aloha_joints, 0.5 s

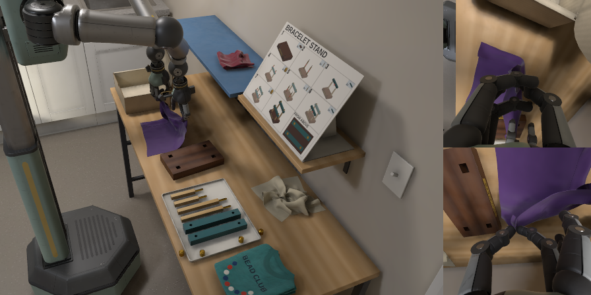R joints 87 20 -123 90 -52 -8 68, 532 -102 145, 10 3 -99, -3 100 3, 1, tips 0 -12 145, 23 77 145, 0 6 145, -23 77 145. L joints 87 12 -125 93 -58 -10 5, 486 76 139, 8 6 -99, 97 24 10, 1, tips 0 9 145, 23 18 115, 0 -9 146, -23 19 115. Torso joints 934. Base. Camera 81 -1495 1113, 33 72 -61, 92 -39 3
[1.520, 0.209, -2.176, 1.628, -1.005, -0.179, 0.086, 0.01, 0.000, 0.009, 0.145, 0.023, 0.018, 0.115, 0.000, -0.009, 0.146, -0.023, 0.019, 0.115, 1.517, 0.343, -2.143, 1.567, -0.916, -0.135, 1.192, 0.01, 0.000, -0.012, 0.145, 0.023, 0.077, 0.145, 0.000, 0.006, 0.145, -0.023, 0.077, 0.145, 0.934, 0.000, 0.000, 0.000]

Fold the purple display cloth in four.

[1.468, -0.012, -2.218, 1.417, -1.127, -0.198, 0.134, 0.00, 0.000, 0.006, 0.143, 0.023, 0.019, 0.115, 0.000, -0.003, 0.143, -0.023, 0.019, 0.115, 1.475, 0.428, -2.133, 1.555, -0.780, -0.113, 1.089, 0.00, 0.000, -0.005, 0.141, 0.023, 0.077, 0.145, 0.000, -0.003, 0.141, -0.023, 0.077, 0.145, 0.934, 0.000, 0.000, 0.000]
